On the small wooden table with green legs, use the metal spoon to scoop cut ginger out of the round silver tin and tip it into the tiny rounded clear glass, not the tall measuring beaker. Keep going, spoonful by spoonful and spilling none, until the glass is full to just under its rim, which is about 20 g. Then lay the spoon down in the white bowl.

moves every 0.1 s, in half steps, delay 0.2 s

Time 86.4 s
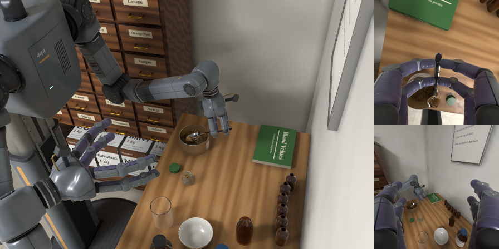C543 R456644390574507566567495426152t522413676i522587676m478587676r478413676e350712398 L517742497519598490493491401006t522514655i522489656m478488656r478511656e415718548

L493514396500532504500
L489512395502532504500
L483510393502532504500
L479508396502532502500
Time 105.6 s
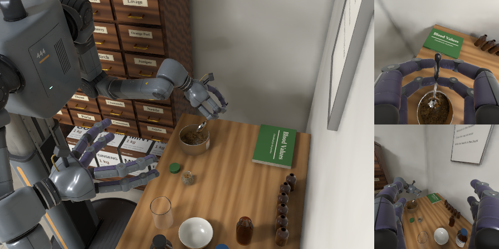C543 R455644390574507567567495426152t522413676i522587676m478587676r478413676e350712398 L518727516570572501505496400006t522513656i522488656m478488656r478510656e385720563

hold
hold
hold
hold
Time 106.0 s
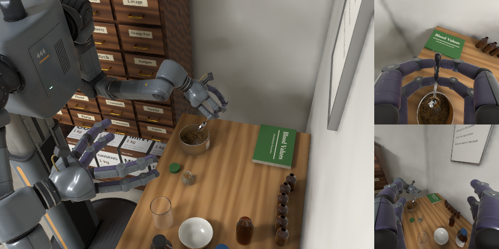C543 R455644390574507566567495426152t522413676i522587676m478587676r478413676e350712398 L518727517571571502507496400006t522513656i522488656m478488656r478510656e384720563

hold
L500500500i501505497r500496498
hold
hold
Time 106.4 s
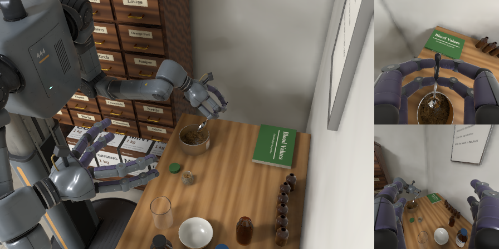C543 R455644390574507566567495426152t522413676i522587676m478587676r478413676e350712398 L518727517571571502507496400006t522513656i522488656m478488656r478510656e384720563

L496502500502500496500
L494508501503498492500
L490514501505496487500
L486518499504494483500
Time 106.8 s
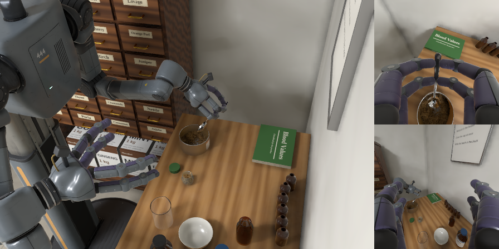C543 R455644390574507566567495426152t522413676i522587676m478587676r478413676e350712398 L518727517571570502506497400006t522514656i522488656m478488656r478510656e384720563

L484524500504494481500
L484530500504496483500
L488530497503498490500e473492513
L492528499501498494500e485494512
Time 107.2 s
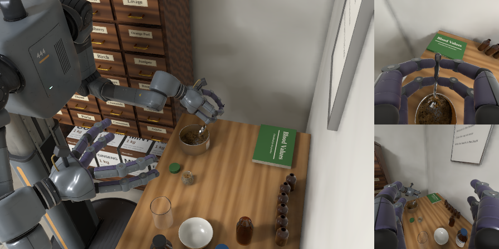C543 R455644390574507567567495426152t522413676i522587676m478587676r478413676e350712398 L516731517578562507510499401006t522514656i522488656m478488656r478510656e376718565

L494526501
L492526501
L490518499499502506500
L490512499499502514500
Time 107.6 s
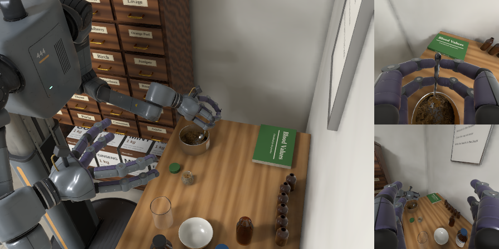C543 R455644390574507566567495426152t522413676i522587676m478587676r478413676e350712398 L514737517582557510512500401006t522514656i522488656m478488656r478510656e371717567

L492512501500500520500
L492514499498498524500
L490518499499500526500
L490518497498500524500
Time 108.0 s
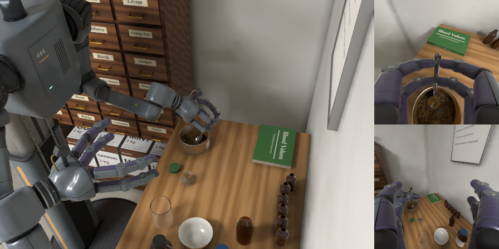C543 R455644390574507566567495426152t522413676i522587676m478587676r478413676e350712398 L511741517576564509511501401006t522514656i522488656m478488656r478510656e372717566

L486516497498500524500e523506486
L486516499498500524500
L490516499500498520500
L492514499502496518500
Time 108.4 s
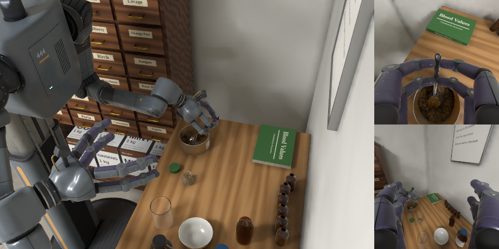C543 R455644390574507566567495426152t522413676i522587676m478587676r478413676e350712398 L509746516563577508511501401006t522514656i522488656m478488656r478510656e376719562

L492496501505496510500
L492476499506496497500
L486464499505496485500
L482462500502498478500
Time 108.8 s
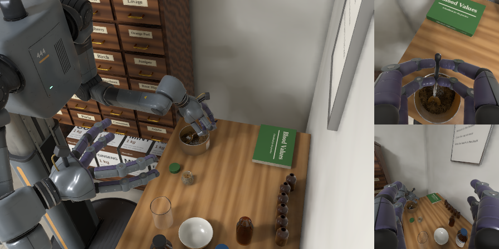C543 R455644390574507566567495426152t522413676i522587676m478587676r478413676e350712398 L506748516554584510512503401006t522514655i522488656m478488656r478510656e379720558

L478462500501500474500e458486537
L478462498503500472500e458484541
L482468500503498476500e465486532
L490476497502500484500
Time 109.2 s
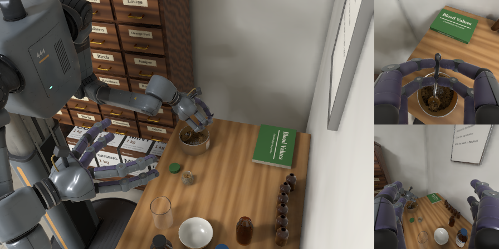C543 R455644390574507567567495426152t522413676i522587676m478587676r478413676e350712398 L503739516565574513515504401006t522514655i522488656m478488656r478510656e373718562

L500480498501500492500
L506484497500500498500
L510486499498500504500
L512488499499500508500
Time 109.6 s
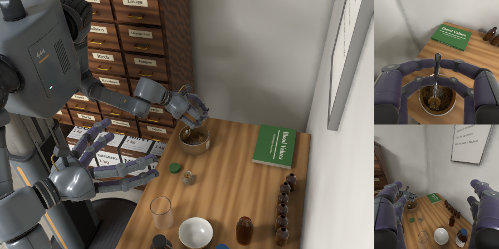C543 R455644390574507567567495426152t522413676i522587676m478587676r478413676e350712398 L501733516575565515516504401006t522514655i522488656m478488656r478510656e368716566

L518492500499500512500
L524500502498500520500
L530506501497502528500
L536510500498502534500
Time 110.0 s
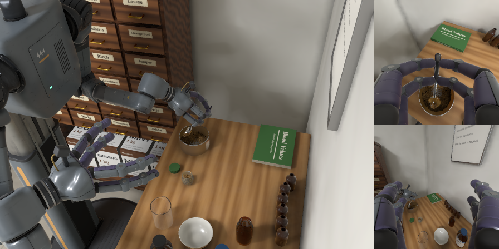C543 R455644390574507566567495426152t522413676i522587676m478587676r478413676e350712398 L503731515571569514516504401006t522514655i522488656m478488656r478510656e372718562

L536512500496502537500e587512447
L534514498496502537500e589504451
L530516499496500539500e585498451
L526516495496502537500
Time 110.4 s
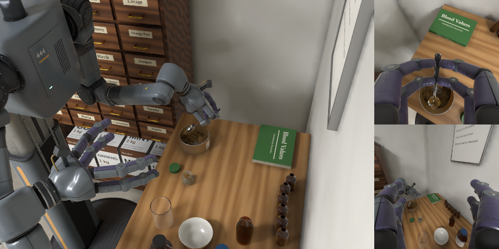C543 R455644390574507566567495426152t522413676i522587676m478587676r478413676e350712398 L510734515553584511513505401006t522514655i522488656m478488656r478510656e388721551

L525518469499510530500
L524520441500520522500
L520516420499530514500
L512512404501534508500
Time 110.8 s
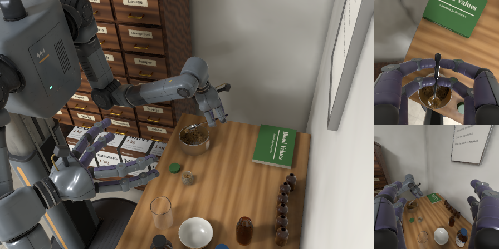C543 R455644390574507566567495426152t522413676i522587676m478587676r478413676e350712398 L516738512529595508508506401006t522514655i522488656m478488656r478510656e405720541

L506510399503534506500e534488476
L501512395503536506500e534488476
L497514396501534506500e529486471
L493514396500532504500
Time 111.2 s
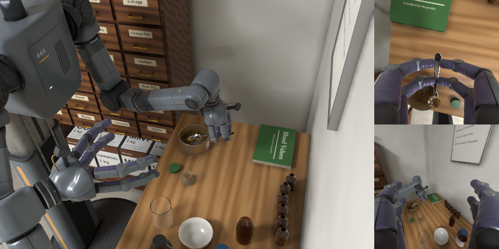C543 R456644390574507566567495426152t522413676i522587676m478587676r478413676e350712398 L518741495523597504487507401006t522514655i522488656m478488656r478510656e415717535

L489512395500532504500
L483512395502530504500
L477510398502528502500
L474508400500524502500t500498499i501506496m500505497r500497498
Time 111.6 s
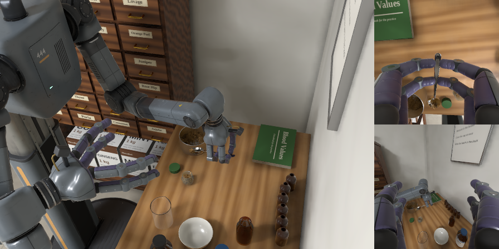C543 R456644390574507566567495426152t522413676i522587676m478587676r478413676e350712398 L517745469519598501459508409006t522514655i522488656m478488656r478511656e421713527

L475506414500520500500e517484474
L479506430500516500500e526486495
L485504455500510500500e520492498
L491502475498504500500e508496495
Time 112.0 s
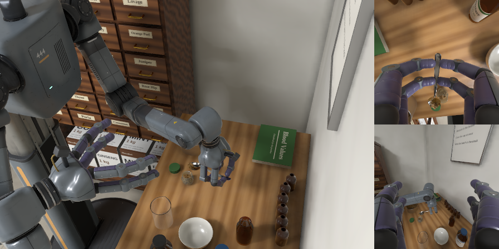C543 R455644390574507566567495426152t522413676i522587676m478587676r478413676e350712398 L512747447517598500442510419006t522514656i522489656m478489656r478511656e425709518

L495500488498502500500
hold
hold
hold
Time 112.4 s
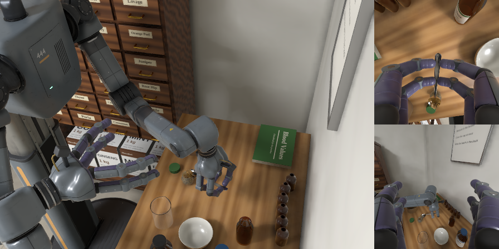C543 R456644390574507566567495426152t522413676i522587676m478587676r478413676e350712398 L510748440517598499438510422006t522514656i522489655m478489656r478511656e427708518

hold
hold
L500498502496500498500
L498496502494500497500
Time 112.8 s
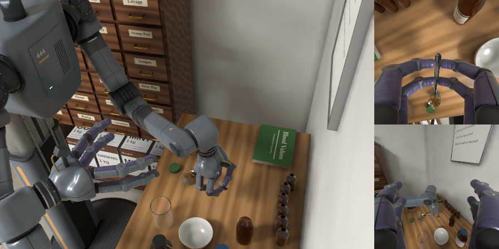C543 R455644390574507566567495426152t522413676i522587676m478587676r478413676e350712398 L510747440517598499438510422006t522514656i522489655m478489656r478511656e427708518

L494492505489502495500
L493486507483502492500i501505497m500504497r500496498
L491484511476502486500
L489480513474504483500
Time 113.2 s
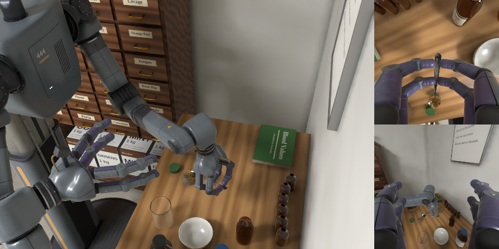C543 R455644390574507567567495426152t522413676i522587676m478587676r478413676e350712398 L509747440520598494438507422006t522514656i522489655m478489656r478511656e425710520

L487478513474504481500
L486476516476502480500
L484474516478500478500
L482472516479500476500
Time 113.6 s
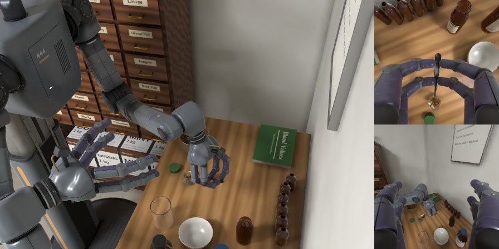C543 R455644390574507567567495426152t522413676i522587676m478587676r478413676e350712398 L507742442531592475437500423006t522514656i522489655m478489656r478511656e415716531

L480474518480500478500
L480478518482500478500e450510559
L482480516482500480500e454506557
L482482516482500482500
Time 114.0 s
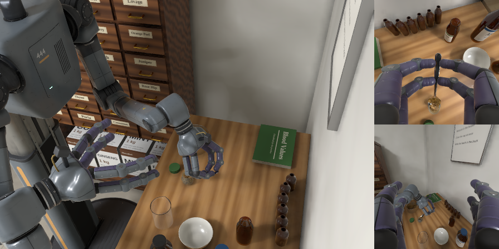C543 R455644390574507567567495426152t522413676i522587676m478587676r478413676e350712398 L504736445546580461436498423006t522514656i522489655m478489656r478511656e403720543

L482484518484500482500
L480484518484500480500
L478484518482500478500
L476486521480500478500
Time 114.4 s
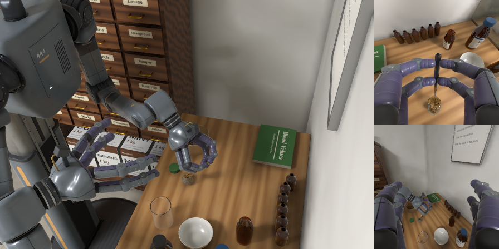C543 R455644390574507567567495426152t522413676i522587676m478587676r478413676e350712398 L500731449557566451436498423006t522514656i522489655m478489656r478511656e393721554

L474488523480500478500
L474490523482500478500
L476494521484500480500
L480496518484500484500
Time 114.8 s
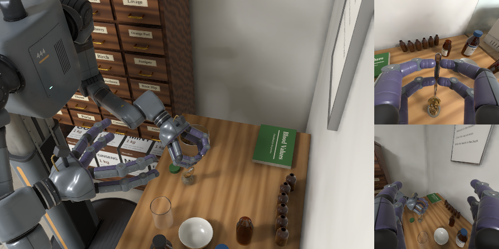C543 R455644390574507567567495426152t522413676i522587676m478587676r478413676e350712398 L495727453566549443436497423006t522514656i522489655m478489656r478511656e379719565

L489498511491500491500
L498500502498500496500e490496503
L502500500
L502502498
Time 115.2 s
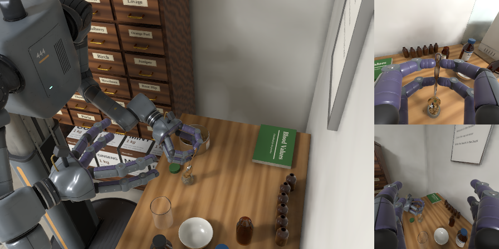C543 R455644390574507567567495426152t522413676i522587676m478587676r478413676e350712398 L491725456570535438435497424006t522514656i522489655m478489656r478511656e367715569

L509502491507498507500i501504498
L518502484514500515500e561518488
L528506477518500522500e588522479
L534510474525500528500e596522458
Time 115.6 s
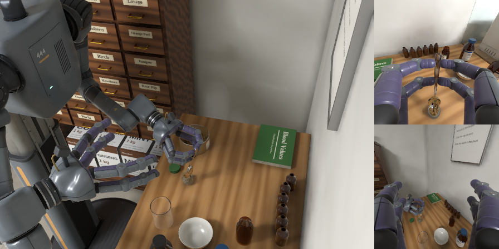C543 R455644390574507566567495426152t522413676i522587676m478587676r478413676e350712398 L492726455570537439436497424006t522514656i522489655m478489656r478511656e369716568

L533510472527500529500e594518440
L529510473525500532500
L524508475525500530500
L522508478525500530500
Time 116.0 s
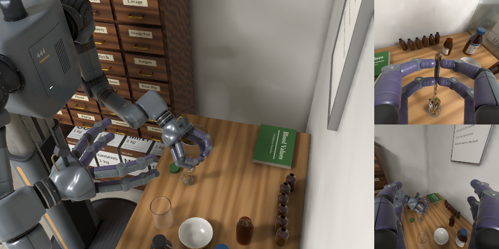C543 R456644390574507566567495426152t522413676i522587676m478587676r478413676e350712398 L499728450562559448436498423006t522514656i522489655m478489656r478511656e388720560

L524508479527500529500
L524506483525500530500
L517500508521496528500
L506494542517490524500e534488476
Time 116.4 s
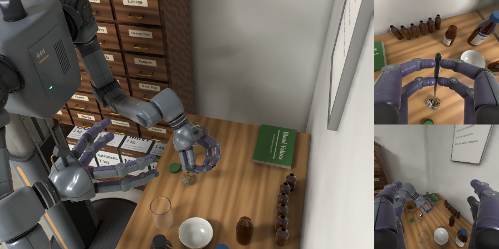C543 R455644390574507566567495426152t522413676i522587676m478587676r478413676e350712398 L503731445546579461437499423006t522514656i522489655m478489656r478511656e405720543

L500490576510484515500e505500512
L496490601501480508500e479510532
L502492612496474504500e464512542
L512492611496470500500
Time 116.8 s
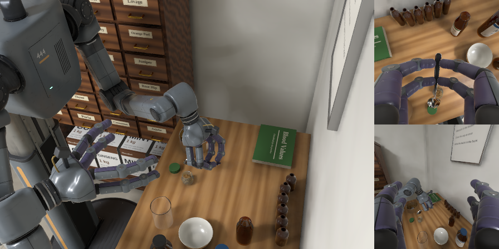C543 R456644390574507566567495426152t522413676i522587676m478587676r478413676e350712398 L505731453534590474442498418006t522514656i522489655m478489656r478511656e412718538

L519494609496468496500
L525494604495466494500
L526494600495466488500e462504536
L524496596494466484500e456504539
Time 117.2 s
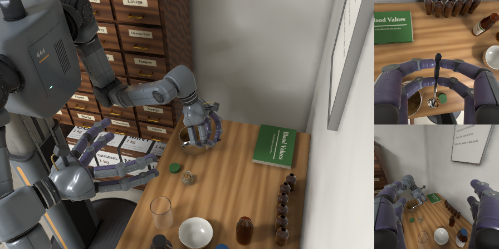C543 R455644390574507567567495426152t522413676i522587676m478587676r478413676e350712398 L507729478539589478461494408006t522514656i522489655m478489656r478511656e403720546

L522496592494466483500e451502533
L519496587496466482500e450500525
L518498579498466480500e452498521
L517500569500468480500e455498517
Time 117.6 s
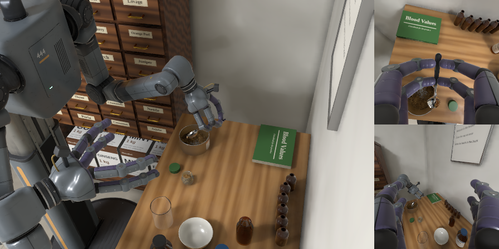C543 R455644390574507567567495426152t522413676i522587676m478587676r478413676e350712398 L513728497550585484482492402006t522514656i522489655m478489656r478511656e394721554

L516502555502474482500
L512502541502478484500
L509502525501486488500t500497498i501504499m500503499
L505502512501492494500
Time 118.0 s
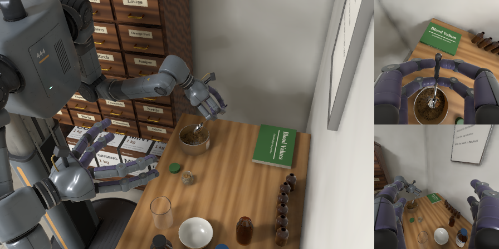C543 R455644390574507567567495426152t522413676i522587676m478587676r478413676e350712398 L517728515565576497506491401006t522514656i522489655m478489656r478511656e385720557

hold
hold
hold
hold
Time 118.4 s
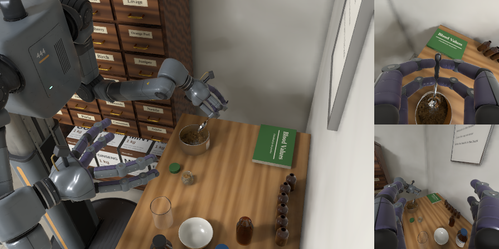C543 R455644390574507566567495426152t522413676i522587676m478587676r478413676e350712398 L519728519569572503513491401006t522514656i522489656m478489656r478511656e382720557

hold
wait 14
Li501504497m500504497
hold
hold
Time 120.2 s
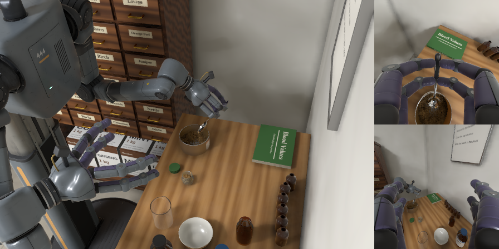C543 R455644390574507566567495426152t522413676i522587676m478587676r478413676e350712398 L519728519569572503513491401006t522514656i522489656m478489656r478511656e382720557

hold
hold
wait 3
L496502500502498496500
L494506499503498492500
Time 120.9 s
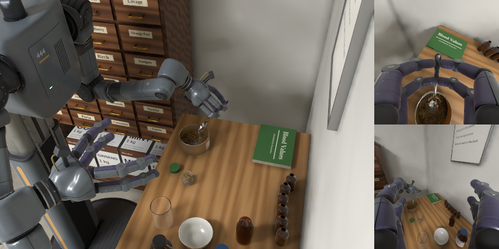C543 R455644390574507566567495426152t522413676i522587676m478587676r478413676e350712398 L519728519569572503513491401006t522514656i522488656m478489656r478511656e382720557

L490514497505496489500
L486520497507494485500
L485526495506496483500
L486528497507496485500e464490518
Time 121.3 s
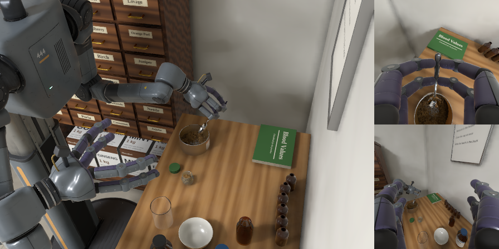C543 R455644390574507566567495426152t522413676i522587676m478587676r478413676e350712398 L518729519572569505514492401006t522514656i522488656m478489656r478511656e379720558

L488528497503498490500
L492526497501500494500
L494526499
L492524499
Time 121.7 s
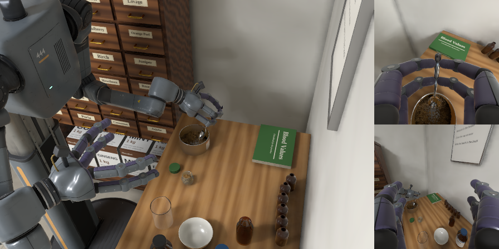C543 R455644390574507567567495426152t522413676i522587676m478587676r478413676e350712398 L515735518579560511517495402006t522514656i522488656m478489656r478511656e371718560

L490518499498500504500
L488514499497500512500
L488512499496500521500
L488512497494500523500e517508488
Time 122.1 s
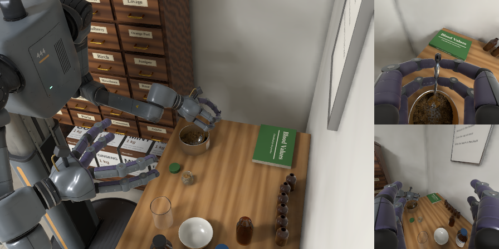C543 R455644390574507566567495426152t522413676i522587676m478587676r478413676e350712398 L513740518580560511517495402006t522514656i522488656m478489656r478511656e368717561

L488514497496500523500e517506490
L488516497496500521500e517506486
L486514497496500521500
L484516498496500521500
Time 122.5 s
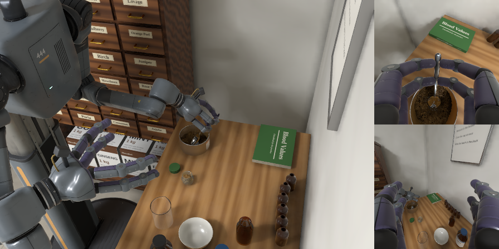C543 R455644390574507566567495426152t522413676i522587676m478587676r478413676e350712398 L510744517569572509518495402006t522514656i522488656m478489656r478511656e371718558

L488516497498498520500
L492512499502494520500
L494496499507492511500
L494478499510492499500
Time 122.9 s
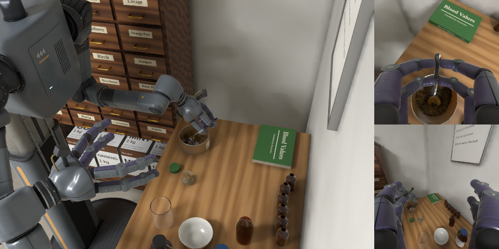C543 R455644390574507566567495426152t522413676i522587676m478587676r478413676e350712398 L507747516558581507519495402006t522514655i522488656m478489656r478511656e374719554

L488466499509494489500
L484460498508496481500e476494521
L480462498509496475500e469490529
L479464496507496473500e465490530
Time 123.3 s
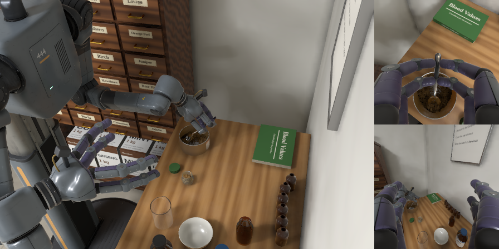C543 R456644390574507566567495426152t522413676i522587676m478587676r478413676e350712398 L505745516555582514524500403006t522514655i522488656m478489656r478511656e375720551

L486470497504498479500
L494478499503500490500
L504482500
L508486501
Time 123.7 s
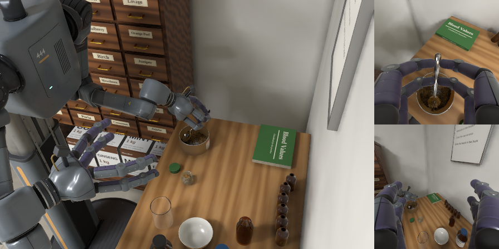C543 R455644390574507567567495426152t522413676i522587676m478587676r478413676e350712398 L501736516568570520527501404006t522514655i522488656m478489656r478511656e369718557

L510488503498500504500
L512490503497500508500
L521494506496502517500
L529500505494502523500
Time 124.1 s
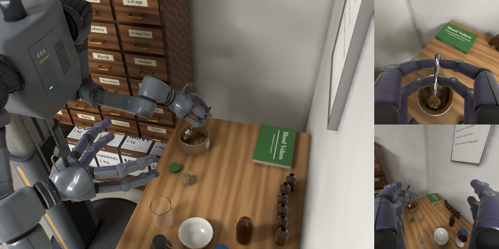C543 R455644390574507566567495426152t522413676i522587676m478587676r478413676e350712398 L503732516569569520527501404006t522514655i522488656m478489656r478511656e370718556

L533506507493502529500
L535512506490504535500e576508454
L533512507488504535500e582504455
L531514507490502535500t500496498i501505497m500505497r500495497e580498458
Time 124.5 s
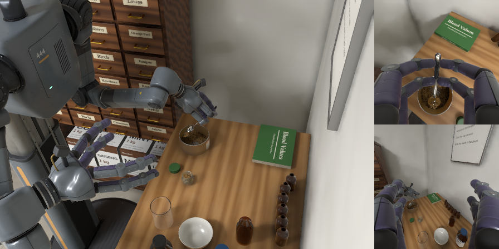C543 R455644390574507566567495426152t522413676i522587676m478587676r478413676e350712398 L508733517558580516525501403006t522514655i522488656m478489656r478511656e380721548

L528518499490504535500e580494460
L531518485491508531500
L531514451496520521500
L532510416499530510500
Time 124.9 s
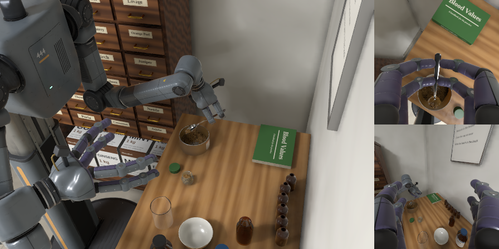C543 R455644390574507566567495426152t522413676i522587676m478587676r478413676e350712398 L514737518535594507522500402006t522514655i522488656m478489656r478511656e398720539

L524510399501536506500
L520508397502536504500e540488482
L513508396502536502500e538486482
L507510397502536504500e532486477
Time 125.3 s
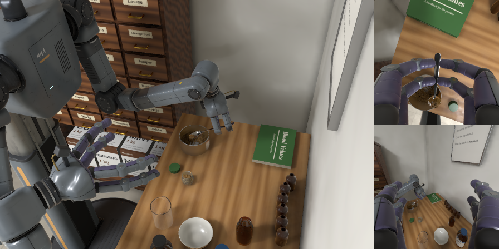C543 R456644390574507566567495426152t522413676i522587676m478587676r478413676e350712398 L520740502524597501502500400006t522514655i522488656m478489656r478511656e410718533

L497510396502536504500e527486473
L491510394502536502500
L483510393502534502500
L475508396500534502500
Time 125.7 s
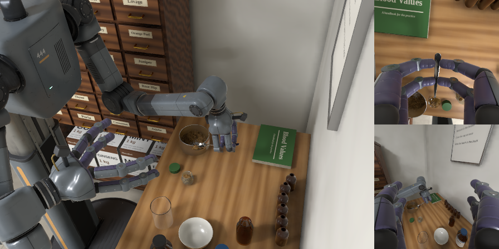C543 R456644390574507566567495426152t522413676i522587676m478587676r478413676e350712398 L522742479521598497475503403006t522514655i522488656m478489656r478511656e419714527

L468508401500532502500e517488486
L462508407502530500500e524488498
L464508423502526500500e515490490
L469506437500520500500e504492481
